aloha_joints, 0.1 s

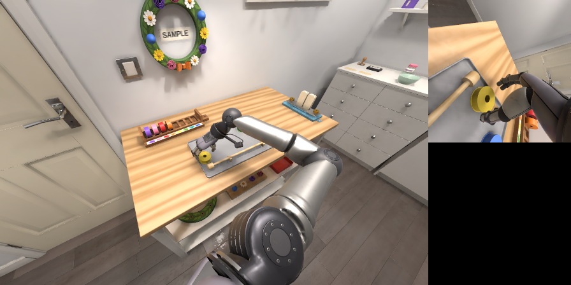R joints 109 106 77 115 -68 -65 -65, 385 -345 51, 23 -11 -97, 43 90 0, 64, tips 13 1 105, 20 78 105, 6 78 105, -8 34 55. Torso joints 693. Base. Head -50 45. Camera 101 -65 518, 45 -54 -71, -77 -64 0
[1.904, 1.858, 1.338, 2.010, -1.189, -1.142, -1.129, 0.79, 0.013, 0.001, 0.105, 0.020, 0.078, 0.105, 0.006, 0.078, 0.105, -0.008, 0.034, 0.055, 0.693, 0.000, 0.000, 0.000, -0.881, 0.792]

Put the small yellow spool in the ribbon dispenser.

[1.901, 1.856, 1.333, 2.008, -1.190, -1.135, -1.132, 0.79, 0.013, 0.001, 0.105, 0.020, 0.077, 0.105, 0.006, 0.077, 0.105, -0.008, 0.034, 0.055, 0.693, 0.000, 0.000, 0.000, -0.880, 0.792]
